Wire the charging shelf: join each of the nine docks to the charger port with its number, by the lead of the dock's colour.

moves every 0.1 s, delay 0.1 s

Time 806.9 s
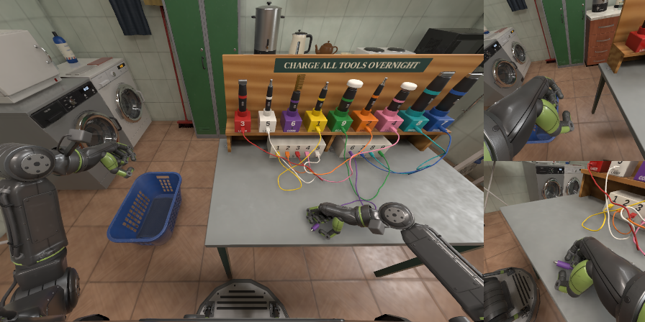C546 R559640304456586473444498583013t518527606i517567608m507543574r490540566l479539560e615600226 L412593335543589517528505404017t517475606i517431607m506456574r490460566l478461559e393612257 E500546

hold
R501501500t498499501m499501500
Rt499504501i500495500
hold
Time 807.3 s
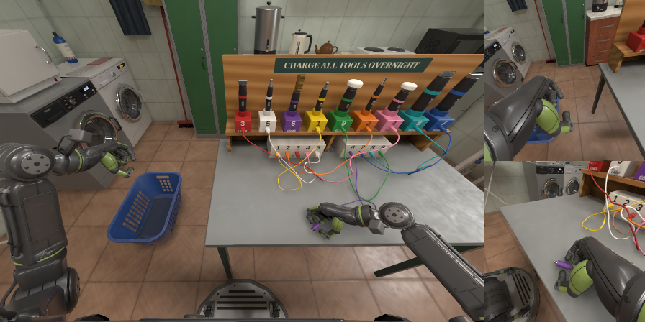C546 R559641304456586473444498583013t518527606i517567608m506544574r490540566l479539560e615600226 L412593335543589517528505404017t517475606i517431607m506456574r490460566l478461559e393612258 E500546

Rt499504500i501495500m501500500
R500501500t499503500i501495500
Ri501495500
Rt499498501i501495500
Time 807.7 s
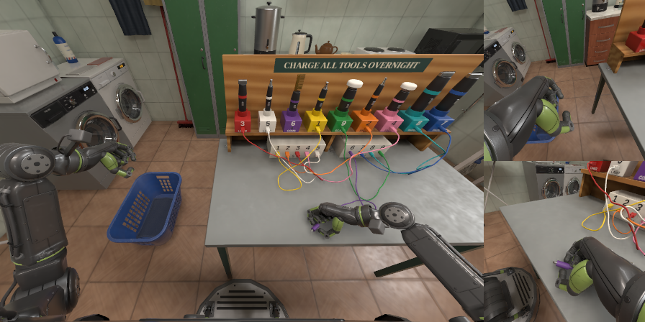C546 R559641304456586473444498583005t518532606i518560608m507544574r490540566l479539560e615600226 L412593335543589517528505404017t517475606i517431607m506456574r490460566l478461559e393612257 E500546

Rt499496501i500495500
Ri500495500
Rt499497500i500495499
Rt500508497i502493495m500500499r500500499l500500499
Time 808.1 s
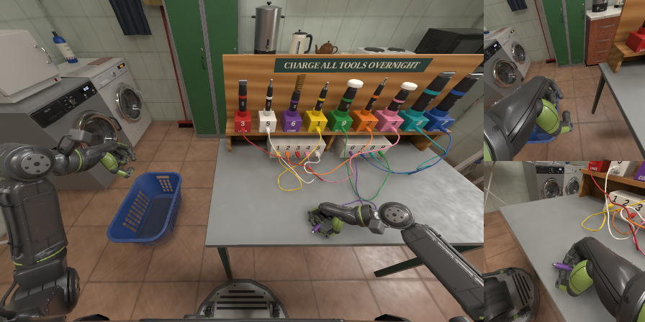C546 R559641304456586473444498583005t518530606i519555608m507544574r490540566l479539560e615600226 L412593335543589517528505404017t517475606i517431607m506456574r490460566l478461559e393612257 E500546

Rt501517493i503487490m500500497r500500497l501500497
Rt502524488i504482485
R500497500499500501500m500500497r500500497
R500490500497500504500t502522487i505480485m500500497r500500497l501500497
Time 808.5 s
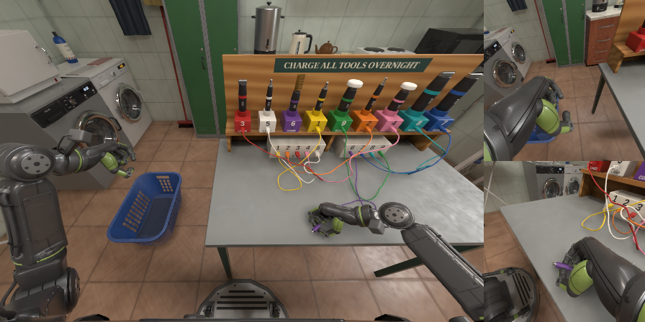C546 R559640304456585472444498583001t519533606i519555608m507544571r490540563l479539557e615600226 L412593335543589517528505404017t517475606i517431607m506456574r490460566l478461559e393612257 E500546

R500482500496500507500t502520487i504481486m500500497
R500474500495500508500t501516491i503484490m500500497r500500497
R500469502493501510500t501511494i503488493m500500497r500500497l500500498
R499465505492504512500t500509494i502489493m500500497l500500498
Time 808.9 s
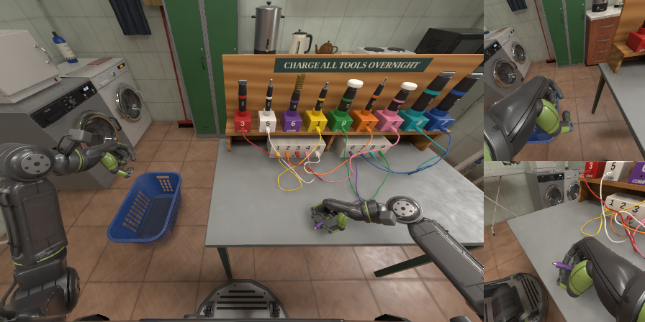C546 R559630304445577466446498584001t518534607i519555609m507544567r491540560l479539554e616598228 L412593335543589517528505404017t517475606i517431607m506456574r490460566l478461559e393612257 E500546

R498466510491506513500m500500497r500501497l500501498
R497468514491508514500m500500497
R497470516492510514500
R496471516493511514500m500501498r499501499l500501499
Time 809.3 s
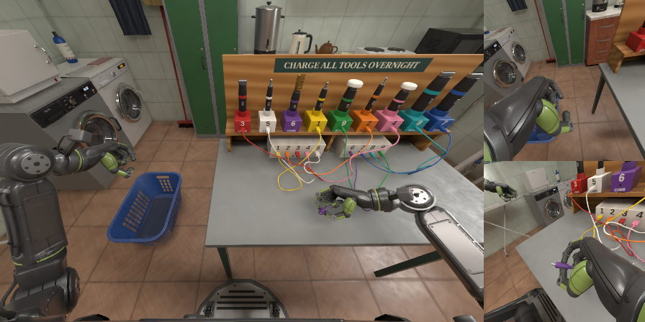C546 R557615310427559466457499590001t518534607i523556609m507544564r491541557l479540552e616598232 L412593335543589517528505404017t517475606i517431607m506456574r490460566l478461559e393612257 E500546

R496471516494511514500
R496471516495511514500
R496474517496513512500t502509494r500502499l500501500
R496479517497516508500
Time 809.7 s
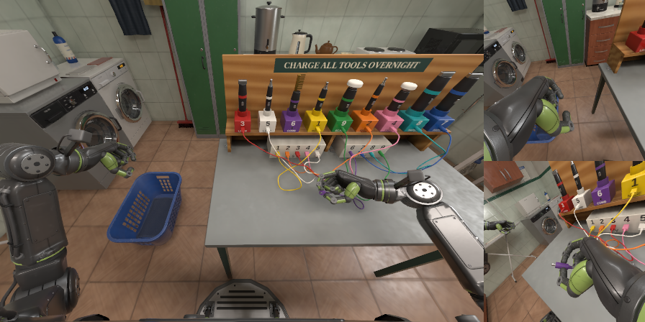C546 R555602318412541476474499596002t518534607i523556609m507545562r490542556l479541551e615601233 L412593335543589517528505404017t517475606i517431607m506456574r490460566l478461559e393612257 E500546

R497485516499517502500e505493492
R497490514501517497500
R498495512501517494500
R498498511500518492500
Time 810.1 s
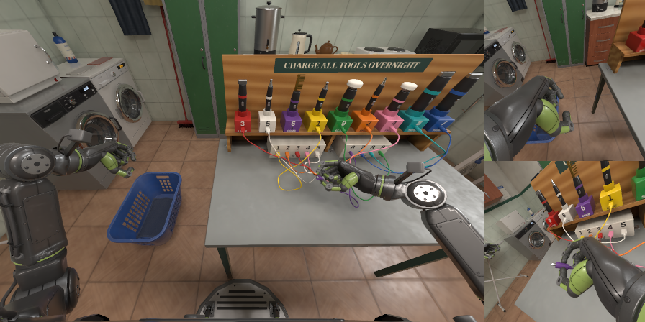C546 R554598326410543500499500600002t518534607i523556609m507545562r490543556l478542551e618596230 L412593335543589517528505404017t517475606i517431607m506456574r490460566l478461559e393612257 E500546

R497499511500517492500
R496499511500516492500t503511494i499487491e508486505
R496499512499516492500t503510495i499488492e500501509
R497499512498517492500e492515514
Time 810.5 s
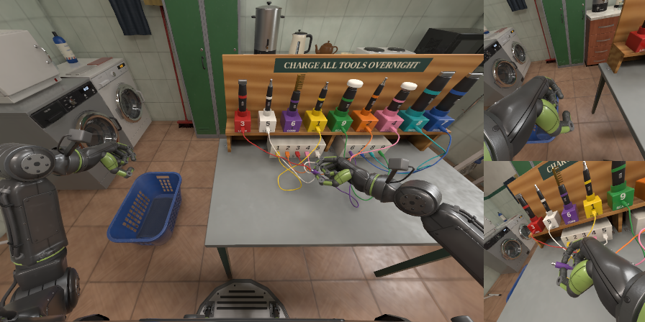C546 R553599331418554521524499597001t519534607i519555608m507545562r490543556l478542551e621590232 L412593335543589517528505404017t517475606i517431607m506456574r490460566l478461559e393612257 E500546

R497499513498517492500i502490494
R497499513497517492500
R497499514497517492500
R497499514496517492500t501511494i503488493
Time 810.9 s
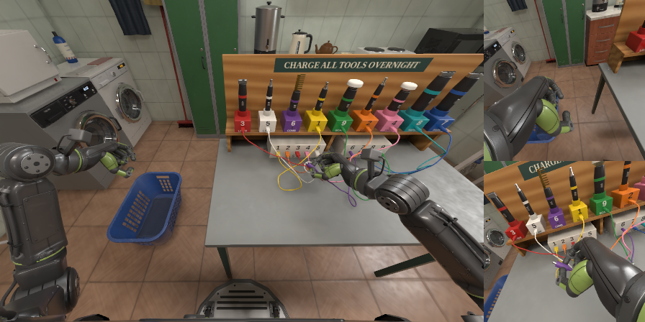C546 R552599338433564537548498588002t520534607i519555608m507545562r490543556l478542551e615600242 L412593335543589517528505404017t517475606i517431607m506456574r490460566l478461559e393612257 E500546

R497499513496517492500t500509495i502489494
R497499513495517493500t501512493i503487492
R497500513495517493500t501511494i503488492
R497500514494517493500t501512494i501486491
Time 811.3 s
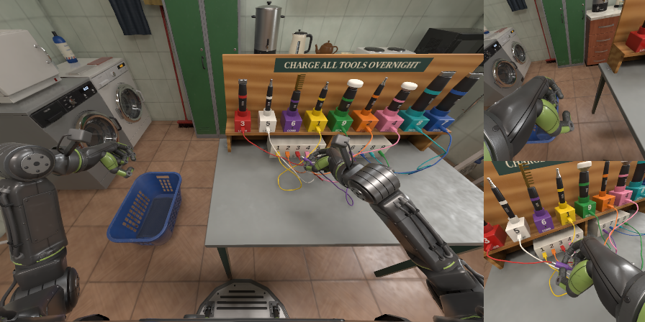C546 R552599344452574548569498573001t520534606i518555608m507545562r490543556l478542551e605606259 L412593335543589517528505404017t517475606i517431607m506456574r490460566l478461559e393612257 E500546

R497500514494517494500t501511494i503488492l500500499
R497500513494516494500t500510494
R497500513493516494500t500509495i502489493
R497499513493517495500
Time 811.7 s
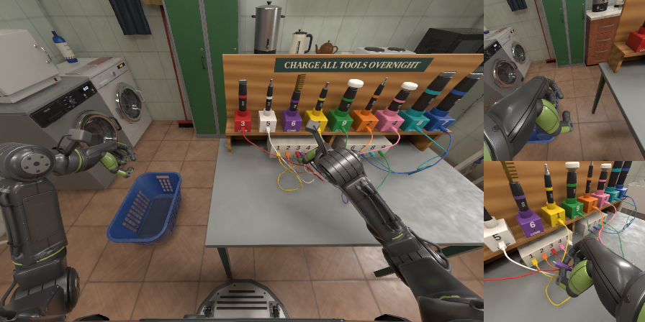C546 R551600351472582550584497553001t520534606i519555609m507545562r490543556l478542550e592607276 L412593335543589517528505404017t517475606i517431607m506456574r490460566l478461559e393612257 E500546

R491497513494512497500e490475535
R492498509496508498500i498488492e523444533
R503501504496508498500t501511494i497487491l500500501e531439524
R507502502496508499500t503513492i499486490e517455516
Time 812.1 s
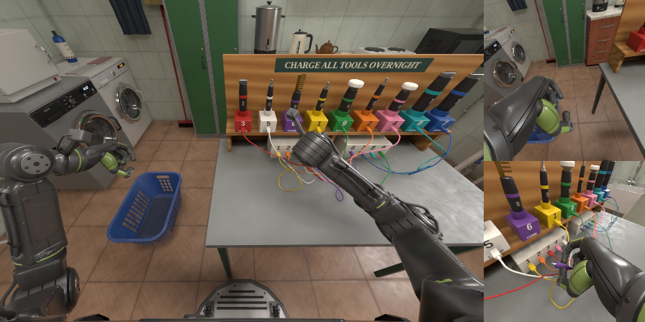C546 R550600355484586548592496539001t518534607i520555608m507545562r490543556l478542550e596589289 L412593335543589517528504404017t517475606i517431607m506456574r490460566l478461559e394612257 E500546

R502500503496506500500t503516491i502484489e505467514
R499500504496506499500t502515492i503485490e500467515
R498500508495510498500t501510495i503489493l500500499e494456521
R498500513493514498500t500509495e484452525
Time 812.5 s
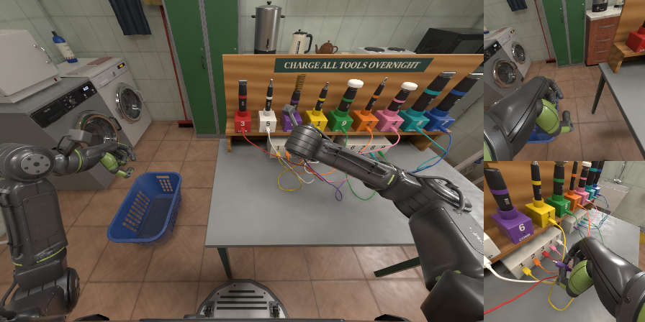C546 R550601358491589545596496527001t520534606i519555608m507545562r490543556l478542551e596572297 L412593335543589517528505404017t517475606i517431607m506456574r490460566l478461559e393612257 E500546

R498499518492516498500t501512494i503488492l501500500e476459524
R498499523492516499500t501514492i503486490e469471522
R498500529493512499500t501516491i504484489e468483518
R499501533496508500500t501518489i504482487
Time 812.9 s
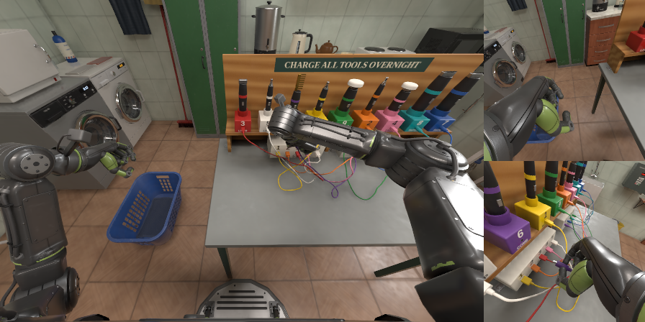C546 R550601368502594535600495506001t520534606i519555608m507545562r490543556l478542551e584559306 L412593335543589517528504404017t517475606i517431607m506456574r490460566l478461559e394612257 E500546

R500502530498504500500t502520488i505480485
R501501522t502521487i505479484
R501499511501500500500
R501499503t502519488i505481485
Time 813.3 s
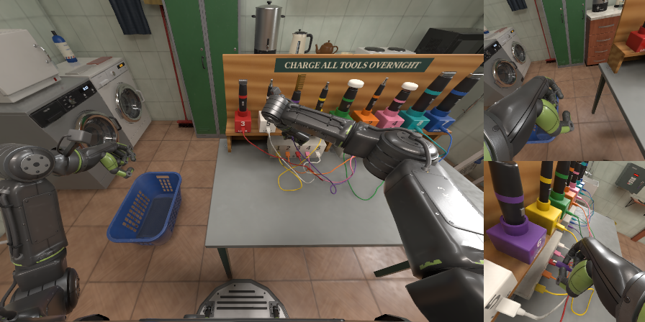C546 R550602378504594533600495502001t520534606i519555608m507545562r490543556l478542551e576559309 L412594335543589517528505404017t517475606i517431607m506456574r490460566l478461559e394612256 E500546

Rt501515492i504484489m500501499r500500499l500501499
Rt500510494i502488492
Rt500509495i502489493
R502499500
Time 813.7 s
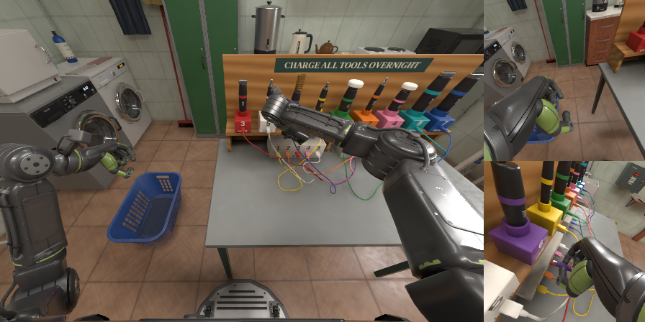C546 R549602378504594533600495502002t520534606i521555609m507546561r490543555l478543550e576559309 L412594335543589517528505404017t517475606i517431607m506456574r490460566l478461559e394612257 E500546

R505500508m500499501l500499501
R508502516
R508502518
R508502516501500500500
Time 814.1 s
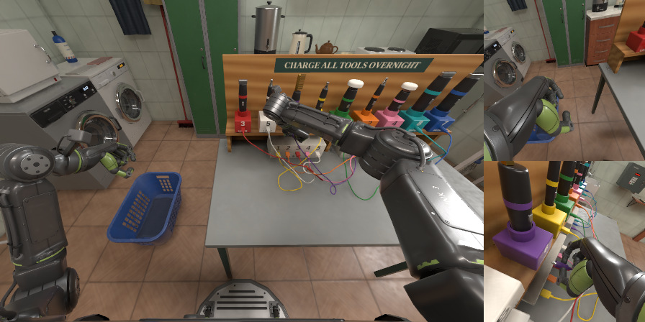C546 R552603384504594533600496502001t519534607i523555609m507545562r490543555l478542550e574559310 L412594335543589517528505404017t517475606i517431607m506456574r490460566l478461559e394612257 E500546

R505500511
R502499505
R500497502
hold
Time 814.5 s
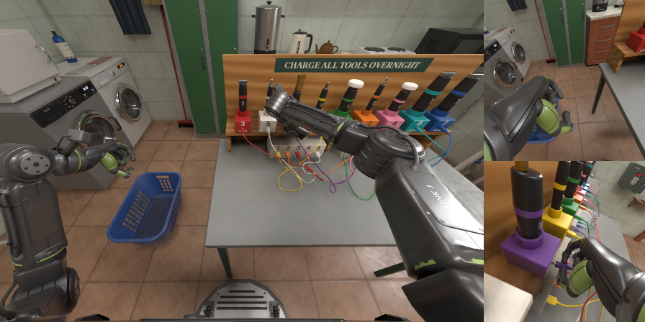C546 R553603387504594534600495502001t518534607i523555609m507545562r490543555l478542550e572559310 L412593335543589517528505404017t517475606i517431607m506456574r490460566l478461559e394612257 E500546

Rt503512493i499486490r500500501
R501501500t504514492i500484489
R502502500t504516490i501483487
R503502501t503518489i503482486l501500500
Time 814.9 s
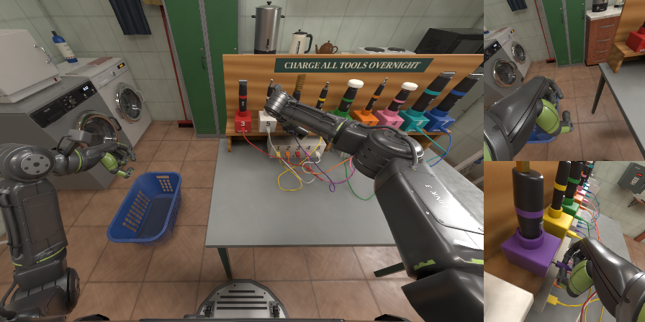C546 R553604388504594534600495502001t520534606i519555608m507545562r490543556l478542551e572559311 L412594335543589517528505404017t517475606i517431607m506456574r490460566l478461559e394612257 E500546

R501499501500501500500t502520488i505481485
R500497501500502500500t502521487i505480484
R500497501
R500497502
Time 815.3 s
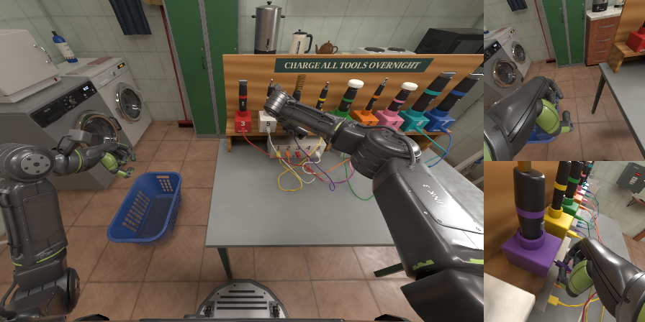C546 R553604388504594534600495500001t520534606i519555608m507545562r490543556l478542551e570559311 L412594335543589517528505404017t517475606i517431607m506456574r490460566l478461559e394612257 E500546

hold
hold
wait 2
R501497501t501517490i504482487
Rt501514492i503484489
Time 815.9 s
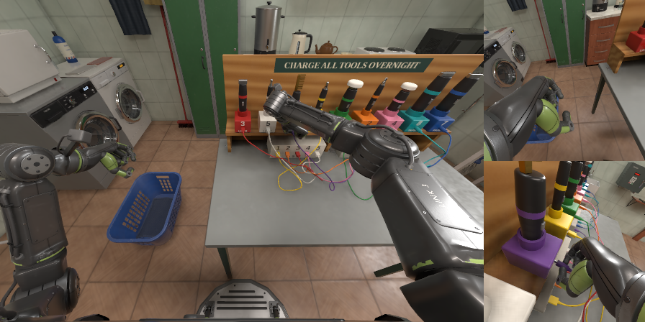C546 R553604389504594534600495500001t520534606i519555608m507545562r490543556l478542551e570559311 L412594335543589517528505404017t517475606i517431607m506456574r490460566l478461559e394612257 E500546

R501496502t501512493i503486490
R500496502t502511494i503487491
Rt501510495
R500497501t502509495i503488492
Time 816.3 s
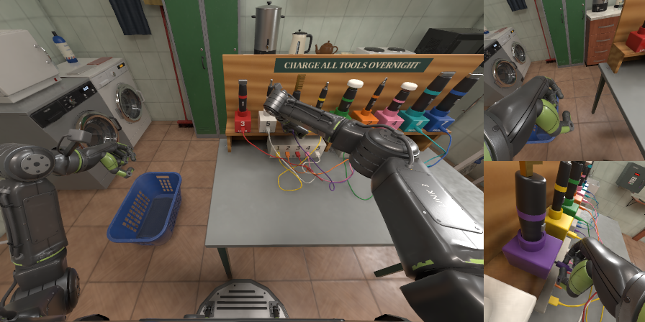C546 R553603389504594534600495500001t519534606i519555608m507545562r490543556l478542551e570559311 L412593335543589517528505404017t517475606i517431607m506456574r490460566l478461559e394612257 E500546

Rt501509496
R500497501t501508496i502489493
Rt501511494i503486491m500500501l500500501
R499497502501502500500t503521487i505478483m500500502r500499501
R496497503502504500500t504529479i504472471m500500501
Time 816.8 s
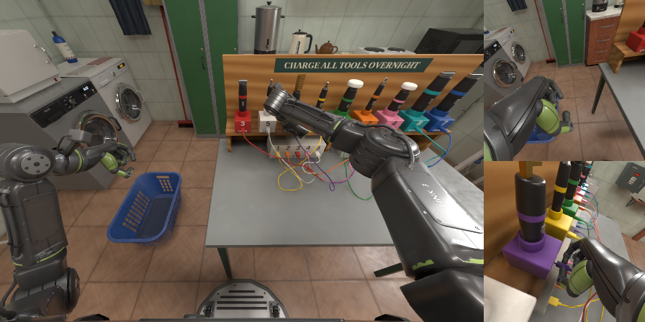C546 R553603389505594534600495499001t518534606i521556609m507545563r490543556l478542551e569559311 L412593335543589517528505404017t517475606i517431607m506456574r490460566l478461559e393612257 E500546

R496497504503505500500i507472472
R497497506504504500500t506530478i508471472m500500499r499500499
R499498508504501500500
R500499508504498500500i509469471l500500499
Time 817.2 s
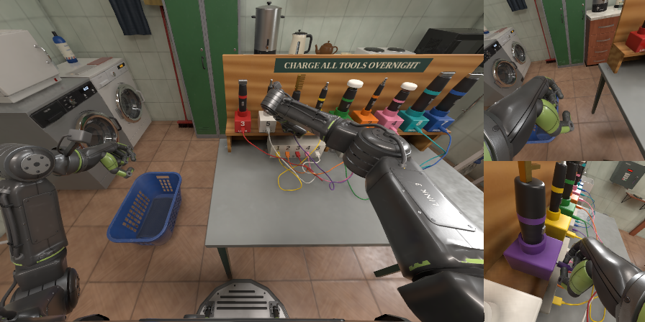C546 R552603391507593537600495493000t517536606i518557609m507545563r490543557l478542552e566559312 L412593335543589517528505404017t517475606i517431607m506456574r490460566l478461559e394612257 E500546

R500500507503500501500
R500501507503503501500
R499501508503505500500t506528477i508468472r500501500
R498500509502505500500
